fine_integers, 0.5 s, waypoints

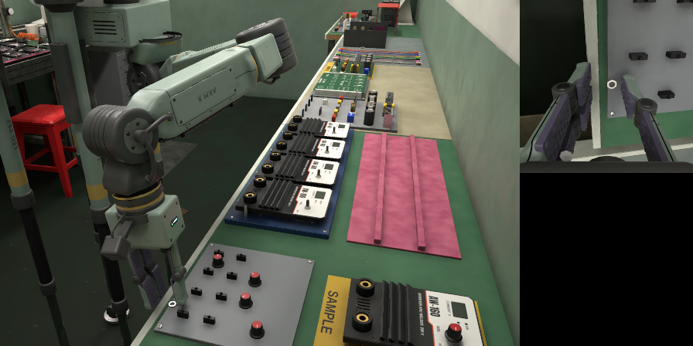R 475 -496 827, 14 0 -99, 99 -1 14, 31. Base. Camera 735 -927 1264, -24 86 -45, 96 26 0
47507,-49627,82745,21598,21333,1539,3064,0,0,0

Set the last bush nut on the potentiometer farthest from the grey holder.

47924,-49529,82858,21434,21161,1833,2070,5,-2,0
